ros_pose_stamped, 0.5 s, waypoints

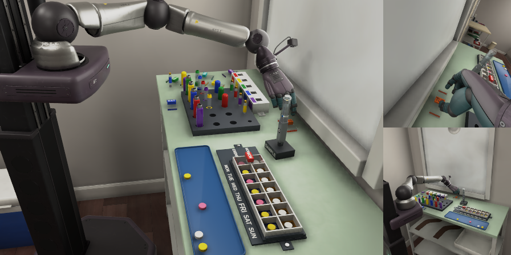R 727 107 70, 32 9 -94, 27 -96 1, 20, tips 15 22 124, 15 71 125, 6 43 74, -10 40 65, -21 39 59. Base. Camera 494 -868 571, -7 86 -51, 100 8 -1
pose: {position: {x: 0.7272, y: 0.1066, z: 0.0696}, orientation: {x: -0.976, y: -0.136, z: -0.168, w: 0.020}}
gripper: {position: 0.0204}
thumb: {thumb_x: 0.0150, thumb_y: 0.0219, thumb_z: 0.1242}
index: {index_x: 0.0154, index_y: 0.0714, index_z: 0.1252}
middle: {middle_x: 0.0063, middle_y: 0.0433, middle_z: 0.0743}
ring: {ring_x: -0.0095, ring_y: 0.0401, ring_z: 0.0655}
little: {little_x: -0.0214, little_y: 0.0392, little_z: 0.0594}
base: {forward: 0.0000, left: 0.0000, turn_left: 0.000}

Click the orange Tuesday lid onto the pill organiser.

pose: {position: {x: 0.7293, y: 0.1106, z: 0.0256}, orientation: {x: -0.975, y: -0.138, z: -0.172, w: 0.027}}
thumb: {thumb_x: 0.0151, thumb_y: 0.0222, thumb_z: 0.1238}
middle: {middle_x: 0.0059, middle_y: 0.0436, middle_z: 0.0742}
little: {little_x: -0.0208, little_y: 0.0391, little_z: 0.0594}
